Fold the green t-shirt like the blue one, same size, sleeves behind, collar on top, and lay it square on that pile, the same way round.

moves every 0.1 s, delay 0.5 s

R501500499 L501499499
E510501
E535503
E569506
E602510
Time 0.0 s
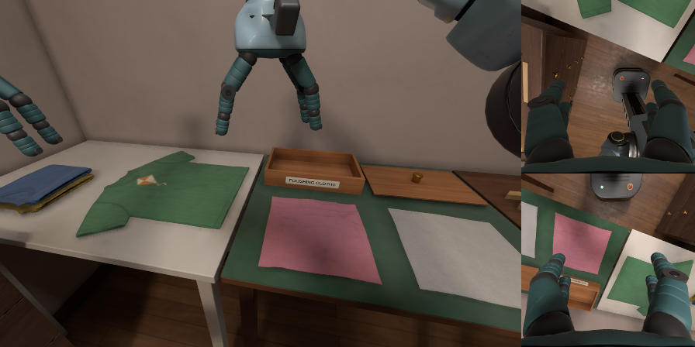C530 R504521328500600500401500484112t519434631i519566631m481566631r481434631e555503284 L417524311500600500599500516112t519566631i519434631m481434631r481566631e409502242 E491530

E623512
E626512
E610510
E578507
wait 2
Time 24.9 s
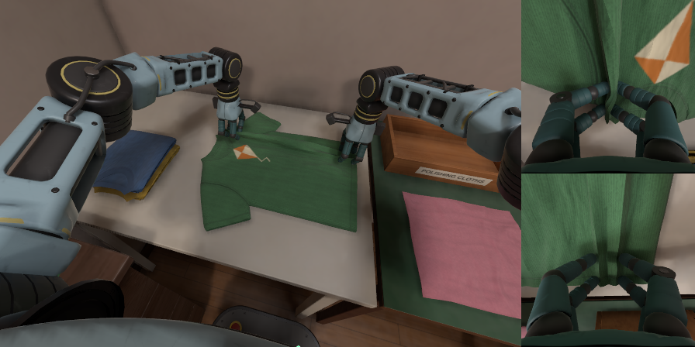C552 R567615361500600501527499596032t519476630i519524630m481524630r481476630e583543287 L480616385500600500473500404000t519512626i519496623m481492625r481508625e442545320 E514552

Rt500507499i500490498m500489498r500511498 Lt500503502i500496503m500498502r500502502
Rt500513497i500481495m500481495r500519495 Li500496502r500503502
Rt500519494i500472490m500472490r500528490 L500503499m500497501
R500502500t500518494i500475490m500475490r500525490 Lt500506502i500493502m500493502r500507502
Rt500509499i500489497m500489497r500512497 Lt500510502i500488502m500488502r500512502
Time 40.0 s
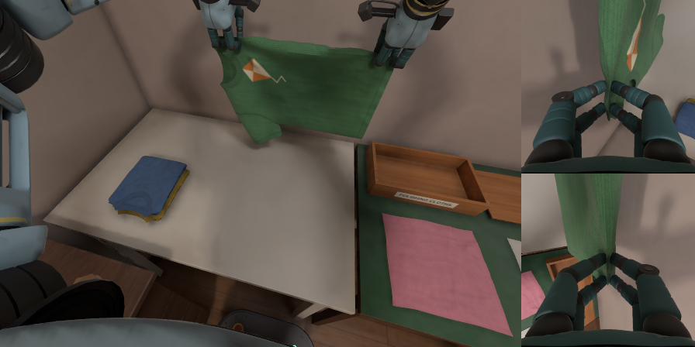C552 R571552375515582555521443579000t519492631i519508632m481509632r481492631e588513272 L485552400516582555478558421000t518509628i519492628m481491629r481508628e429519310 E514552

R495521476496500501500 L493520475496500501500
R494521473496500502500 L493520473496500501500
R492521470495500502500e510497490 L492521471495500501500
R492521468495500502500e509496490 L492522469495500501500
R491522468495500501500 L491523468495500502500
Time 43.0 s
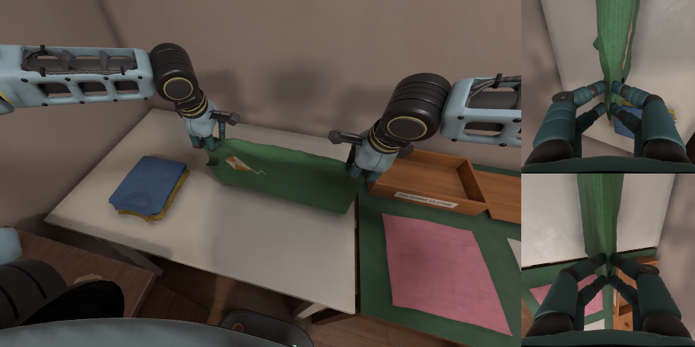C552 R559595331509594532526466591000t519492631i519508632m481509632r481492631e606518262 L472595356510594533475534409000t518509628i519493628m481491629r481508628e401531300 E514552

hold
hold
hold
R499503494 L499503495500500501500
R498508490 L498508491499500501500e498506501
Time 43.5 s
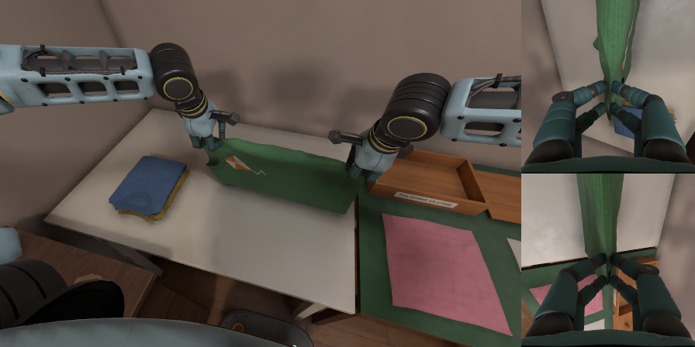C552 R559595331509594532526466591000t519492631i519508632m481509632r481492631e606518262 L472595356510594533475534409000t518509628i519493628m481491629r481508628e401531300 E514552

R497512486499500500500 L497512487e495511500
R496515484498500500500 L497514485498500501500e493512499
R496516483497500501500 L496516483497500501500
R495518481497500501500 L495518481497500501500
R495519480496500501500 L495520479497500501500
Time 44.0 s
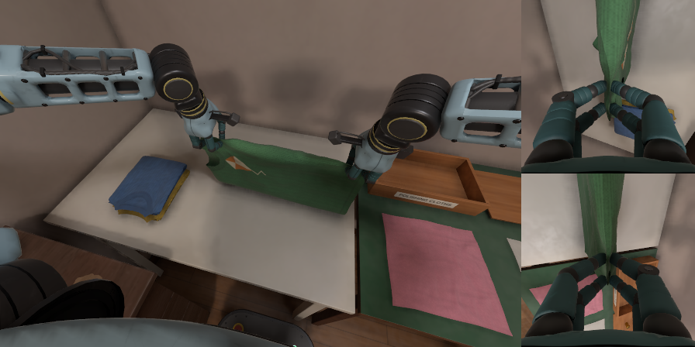C552 R559596330509594533526466591000t519492631i519508632m481509632r481492631e606518262 L472596355509594532475534409000t518509628i519493628m481491629r481508628e401531300 E514552

R495521478496500501500e504511504 L495521478497500501500
R494522477496500501500e507517504 L494522477496500501500
R494524476496500501500 L493523476496500501500e492516496
R494525475496500501500 L493524475496500501500
R493526474496500501500 L493525474496500501500
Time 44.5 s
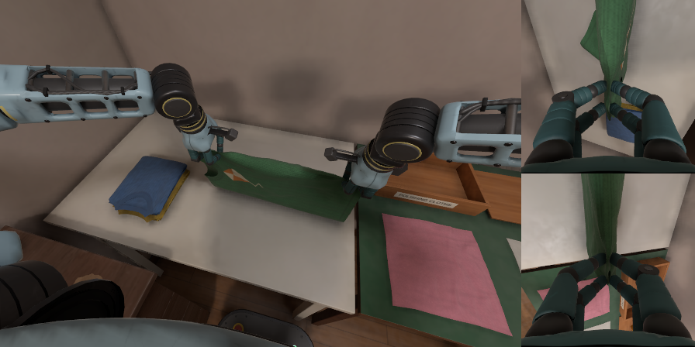C552 R557603324508595529526470592000t519492631i519508632m481509632r481492632e607520263 L470603348508595529474530408000t518509628i519493628m481491629r481508628e398536299 E514552

R493526473496500502500 L493526473496500501500
R493527473496500502500e503517506 L493527472495500501500e494515496
R493527472496500502500e505522506 L493527472495500501500e495516494
R493528472496500501500e504523507 L493527473495500501500
R493527473496500501500 L493527474496500501500r500470479
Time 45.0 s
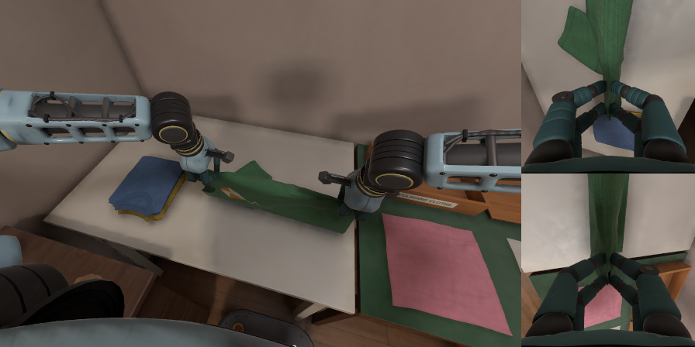C552 R554613314507597524526475593000t519492631i519508632m481509632r481492632e608525264 L467612339507597524474525407000t518509628i519493628m481491629r481508628e395541297 E514552

R493527474496500501500 L493527474496500501500
R493526474496500501500e500520507 L493526474497500501500e496514495
R494526474496500501500e503525505 L493525474497500501500e496514496
R494524475496500501500e503525504 L494524475497500501500e497513496
R494522476497500501500r500539470e500522505 L494522476496500501500e496512497
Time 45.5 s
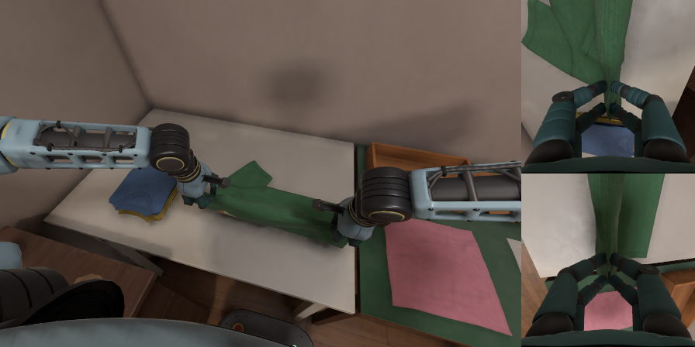C552 R551624304505598519527481594000t519492631i519508632m481508632r481492632e610533267 L465624328505598518474519405000t518509628i519493628m481491629r481508628e393547295 E514552

R494520477497500501500e498516505 L494520477496500501500e497512494
R494518478497500501500 L494518478497500501500
R494516479497500501500e501518502 L494516479497500501500
R495514480497500501500e503522499 L495514480
R496512481 L495512481498500501500
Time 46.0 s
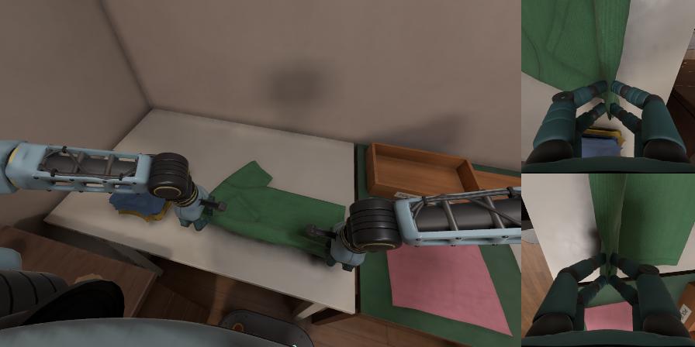C552 R549634294504599513527486595000t519492631i519508632m481508632r481492632e610541269 L462634318504599514473514405000t518509628i519493628m481491629r481508628e391552293 E514552

R496510483498500501500 L496509483498500501500
L497506488
R499503494
R500501497
hold
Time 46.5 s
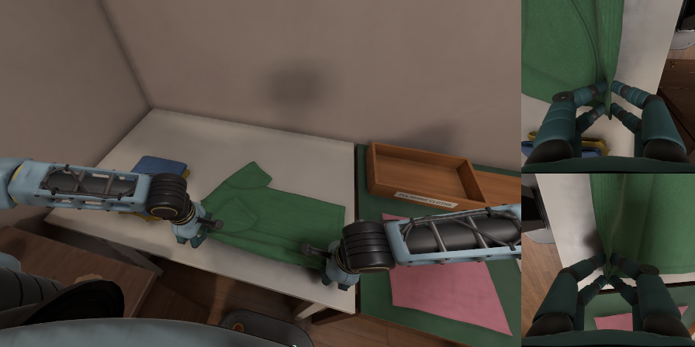C552 R546641286503600509527490596000t519492631i519508632m481508632r481492632e610549270 L460641310503599510473510404000t518509628i519493628m481492629r481508628e389556290 E514552

hold
hold
hold
hold
R500501500 L501500500
hold
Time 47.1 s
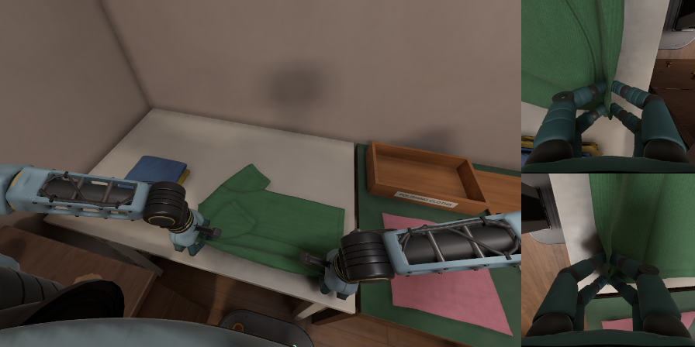C552 R545642283502600508527491596000t519492631i519508632m481508632r481492632e610550270 L459642307502600508473509404000t518509628i519493628m481492629r481508628e389556290 E514552

hold
R501500500
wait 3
R499501496498500501500 L499500496498501500500
R498502493495500502500 L498501493495501501500
R497503490493500502500 L497502490493501501500
R497503488493500502500 L497503489493500502500
R497502488494500502500 L497502489494500502500
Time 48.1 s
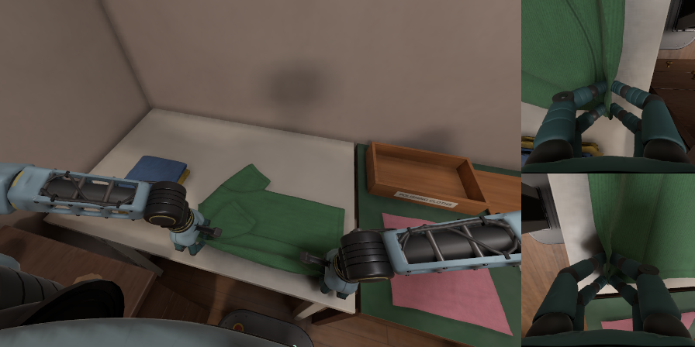C552 R546642283502600508527491596000t519492631i519508632m481508632r481492632e610550270 L459642308502600508473509404000t518509628i519493628m481492629r481508628e389556290 E514552

R498502489494500502500m500461471r500538471 L498502490494500502500t500482491i500526483m500528482r500472482
R498501491495500502500t500521488i500470480m500470480r500530480 L498500491495500502500t500487494i500520489m500522488r500478488
R498500492496500501500t500507496i500488493m500488493r500512493 L498500492495500501500t500489495i500518491m500519490r500481490
R499500493497500501500t500492499i500507499m500507499r500493499 L499499493497500501500t500493498i500512495m500513494r500487494
R499500494t500495500i500505500m500505500r500495500 L499499494t500503501i500498501m500499500r500501500
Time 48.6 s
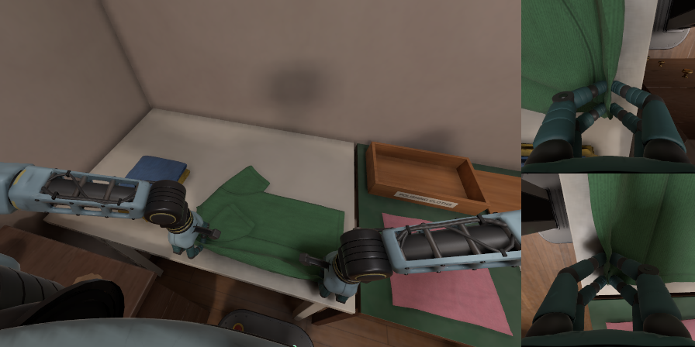C552 R544643280500600501527499596000t519492631i519508632m481508632r481492632e611551270 L458643304501600501473501404000t518509628i519493628m481492629r481508628e390556290 E514552

R499500495498500501500t500487500i500514500m500513500r500487500 L499499495498500501500t500510502i500488502m500490502r500510502
R499500495498500500500t500493500m500510500r500492500 L499500495t500511502i500487502m500488502r500512502
R499500496498500500500t500492500i500516499m500515500r500491500 L499500495498500501500t500511502i500485502m500486502r500514502
R499501496498500500500t500495500i500513499m500512500 Li500491501m500491501r500509501
R499501496t500494500i500514499m500513499r500494500 L499499496498500500500t500506500i500491501m500492501r500507501
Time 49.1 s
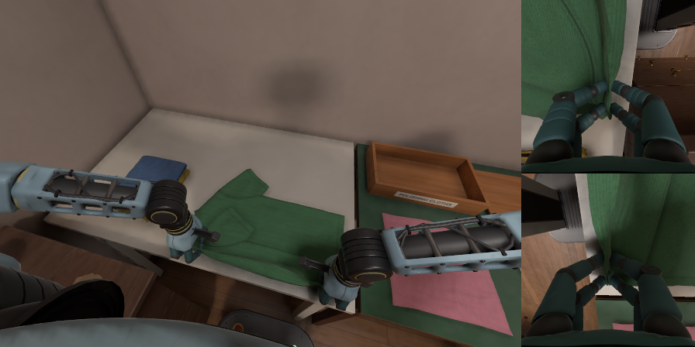C552 R544643277498600495527505596007t519488631i519511631m481512631r481488631e611552270 L457643301499600495473495404001t518510629i519492629m481491629r481509629e390556291 E514552

R500500496498500501500t500493500i500513499m500512499r500493500 L499500496t500505499i500491500m500492500r500505500
R500500496i500511500m500510500 L499500496498500500500t500505500i500490500m500491500r500505500
R500500496i500507500m500507500 L499500496i500492500m500492500r500504500
Ri500503501m500503500 L500500497499500501500i500494500m500494500
R500501498499500500500i500500501m500501501
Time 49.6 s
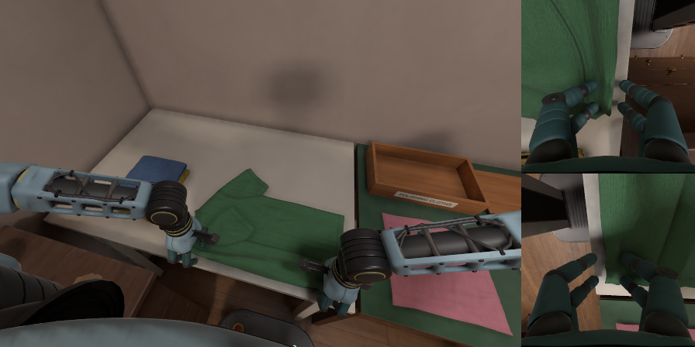C551 R543643275498600493527508596036t519476631i519528630m481528630r481477631e611552270 L457643300498600493473492404031t518524631i519477631m481477631r481524631e390556291 E514552

Ri500498501m500499501 Li500497501
Ri500497501m500497501 Li500498501
Ri500496501m500496501 Li500499501
Ri500495501m500495501 Li500500501m500500501
R500501498i500495501m500495501
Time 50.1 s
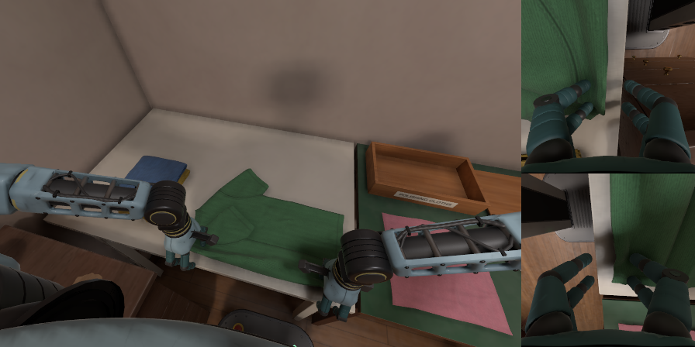C551 R543643274498600491527509596049t519471631i519537630m481536630r481471631e611552270 L456643299498600491473491404044t518529631i519468631m481469631r481529631e390556291 E514552

R500499498499500501500i500495501m500495501 L500498499499500500500i500500501m500501501
R500495498498500501500i500495501m500496500 L500495499i500501500
R500490498496500502500m500496500 L500489499497500501500m500501500
R500484499495500502500 L501483500496500501500
R501478501495500501500i500500499m500499500e503486496 L501477502495500502500i500502500m500502500
R502473505496500501500i500501499m500501500e504481495 L502473506
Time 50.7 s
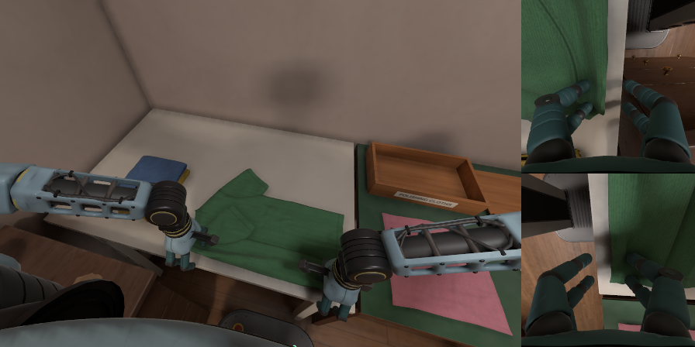C551 R543643274498600491527509596044t519471631i519532631m481532631r481471631e611552270 L456643299498600491473491404044t518529631i519469631m481469631r481529631e390556291 E514552

R504468512499500500500e503480494 L504469512499500501500
R505466519502500499500i500501500 L506466519502500499500
R506474521503500499500 L509474522503500499500
R506485520503500499500 L511485522
R506495519 L513495523502500500500
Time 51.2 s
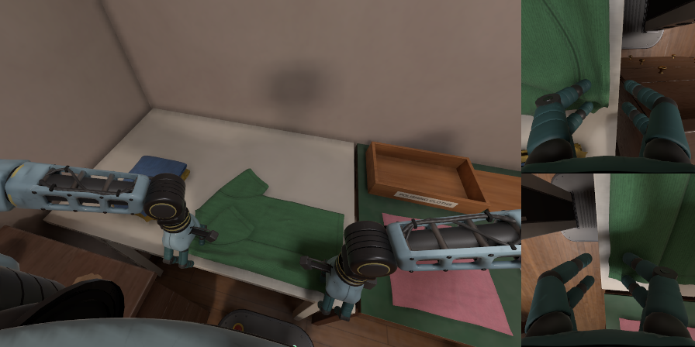C552 R543638274496599486527515595041t519471631i519528631m481528631r481471631e612548268 L456638299496599486473486405042t518529631i519470631m481470632r481529631e389555290 E514552

R507499520502500500500 L515499526
R507500522502500500500 L517500530502500499500
R508500524502500499500 L518500532502500499500
R508501527502500499500 L520500535503500499500
R509501529503500499500 L522500538
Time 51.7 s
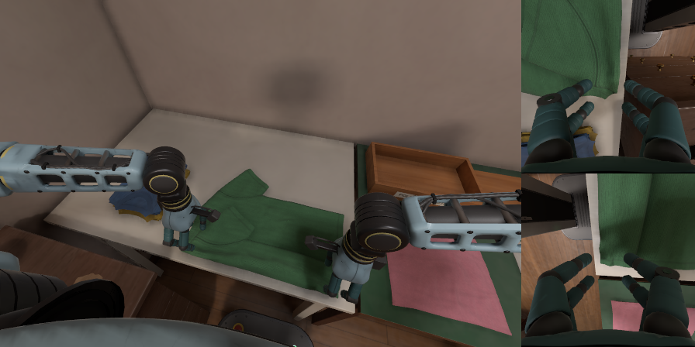C551 R545628282496599488527513595042t519471631i519529631m481529631r481471631e614544266 L459628307497599488473488405042t518529631i519471631m481471632r481529631e391552293 E514552

R509501531e496498505 L523500541503500499500e529496524
R510500532503500499500 L524500542503500499500
R510500533503500499500 L525500543504500499500
R510500533503500499500 L525500544
R510501533503500499500 L525500544504500499500
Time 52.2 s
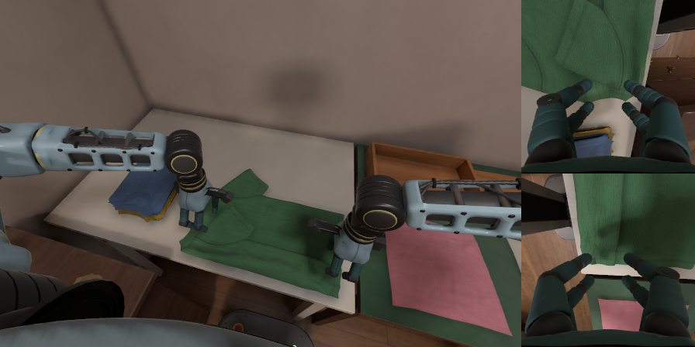C552 R548628291497599490527511596042t519471631i519529631m481529631r481471631e613544267 L466628320497599490473490404042t518529631i519471631m481471632r481529631e399551302 E514552

R510501533503500500500 L525500544
R510501532503500500500 L524501542503500499500
R509500531503500500500 L524500541503500499500e534502516
R509500530503500499500 L522500539503500499500e534501514
R508500528503500499500 L521500537504500499500
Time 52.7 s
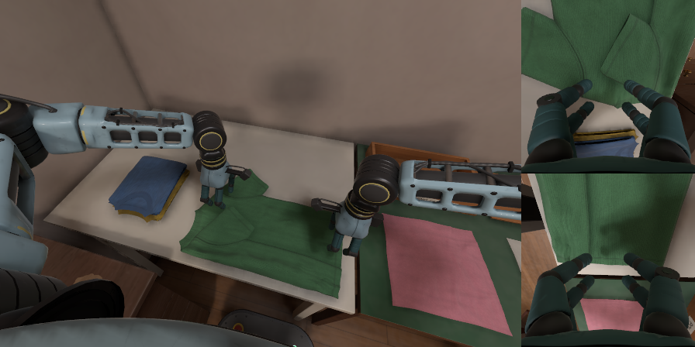C552 R552628305498600493527507596042t519471631i519529631m481529631r481471631e611544269 L476628337498600493473493404042t518529631i519471631m481471632r481529631e412551311 E514552

R508500526503500499500e492501508 L519500534
R507500523e491499508 L517500531503500499500
R506500521e492500507 L515500527
R505500517502500500500 L513500523503500499500
R504499512 L508500516
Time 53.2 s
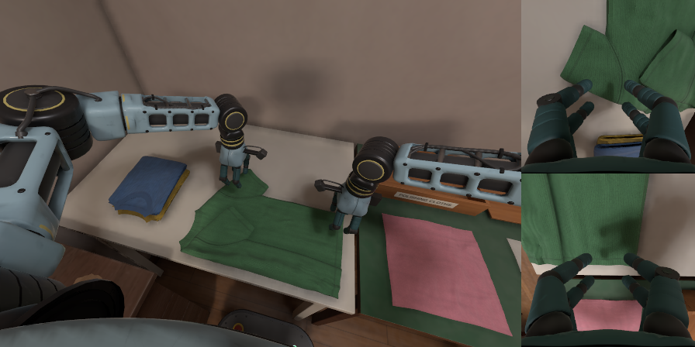C552 R556629318499600496527504596042t519471631i519529631m481529631r481471631e608545272 L486629354499600496473496404042t518529631i519471631m481471632r481529631e426552317 E514552

L504500508
L501499502501500500500
hold
hold
hold
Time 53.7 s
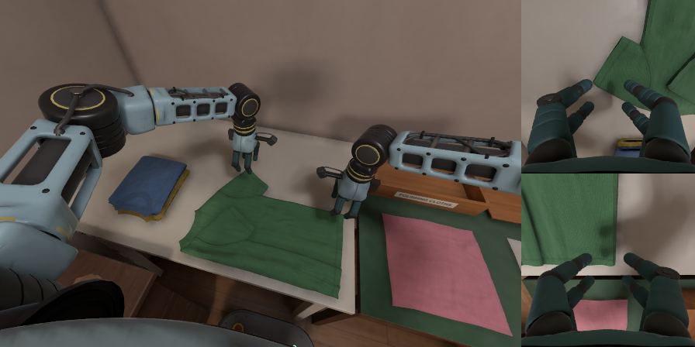C552 R558629327499600498527502596042t519471631i519529631m481529631r481471631e605546274 L493629366500600499473499404042t518529631i519471631m481471632r481529631e436554319 E514552

R499502498t500504501i500495500m500495500r500505500 L500502497500503500500t500497499i500505499m500505499r500496499
R499505497 L500505495500506500500t500488497i500518495m500518495r500483496
R499508495t500501500i500499500m500498500r500501500 L501508493500510500500t500495499i500507498m500507498r500493499
R499509495500500499500t500507498i500489497m500489497r500511497 L501509492500513500500t500486496i500520493m500520493r500480493
R498511494t500502500i500499500m500499500r500501500 L502511490500515500500t500503502i500494502m500494502r500505502
R497512494t500501500 L502512489500516500500
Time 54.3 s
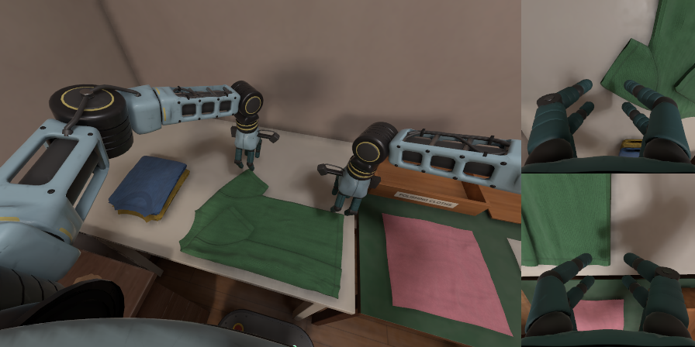C552 R559629329499600499527501596041t519471631i519529631m481529631r481471631e605546274 L493629368500600500473500404041t518529631i519471631m481471632r481529631e437554320 E514552

R497513493501500500500 L502514488500517500500
R498514493m500502500 L502514488500518500500
R498514493 L502514488500518500500
R498514493 L502513489500518500500
R498513493 L502513489500517500500e502504500
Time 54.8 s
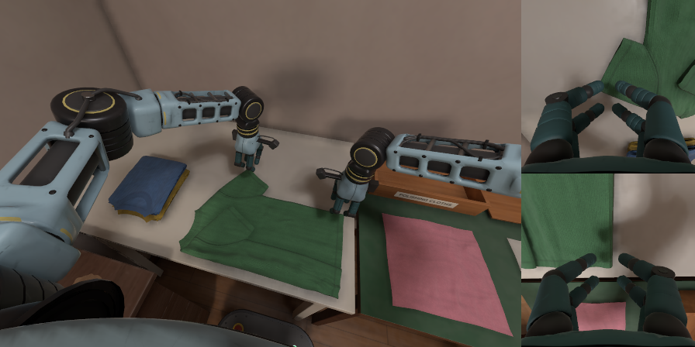C552 R558632327500600499527501596028t519477631i519521630m481521631r481479630e605547275 L494632365500600500458500409018t518519630i519484629m481484629r481516629e436556319 E514552

R498511494500500499500 L502511490500515500500e503502500
R499509495 L501510491501513500500
R499508496 L501508492500511500500
L500505494500507500500
R499503498
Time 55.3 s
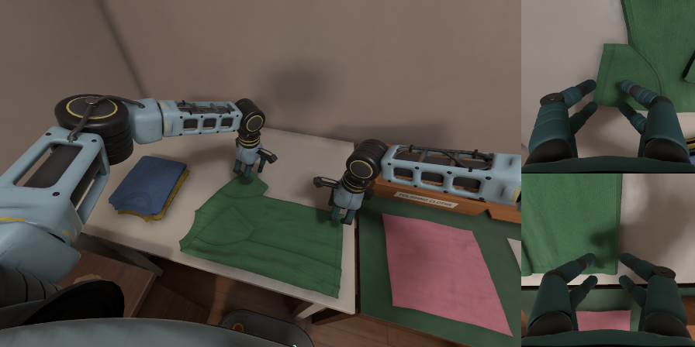C552 R557638325500600500527500596031t519476631i519524631m481524631r481476631e605550275 L495638361500600500437500422031t518524631i519476631m481476631r481524631e435558319 E514552

hold
L500500499
hold
hold
hold
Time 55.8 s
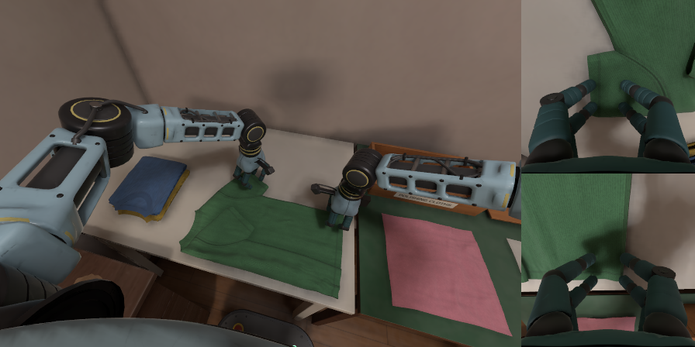C552 R557642323501600500527500596031t519476631i519524631m481524631r481476631e605552275 L495642358500600500425500434031t518524631i519476631m481476631r481524631e435559319 E514552

hold
R500499499
hold
hold
R499501498 L499501498
R499504497501499501500 L498504498501501500500
R499506496 L498506498
R500506497 L499506498
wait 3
